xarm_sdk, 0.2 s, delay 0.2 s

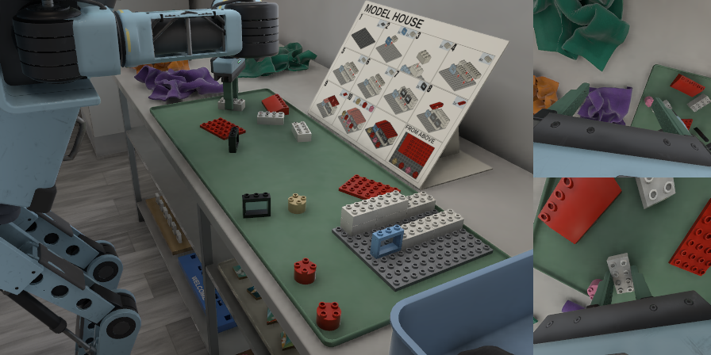R 472 70 24, 2 1 -100, -65 -76 -2, 30. L 564 241 162, 0 0 -100, 0 -100 0, 110. Base. Camera 21 -1059 490, 38 78 -50, 90 -44 0
right.set_servo_cartesian([471.7, 69.5, 23.6, -179.1, -0.5, -40.5])
right.set_gripper_position(235)
left.set_servo_cartesian([563.8, 240.8, 162.3, 180.0, 0.0, 0.1])
left.set_gripper_position(850)
base.move(0.0, 0.0, 0.0)

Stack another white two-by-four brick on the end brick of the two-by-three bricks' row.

right.set_servo_cartesian([476.5, 48.3, 72.0, -179.1, -0.5, -39.1])
right.set_gripper_position(2)
left.set_servo_cartesian([564.0, 241.0, 162.3, 180.0, 0.0, 0.1])
base.move(0.0, 0.2, 0.0)
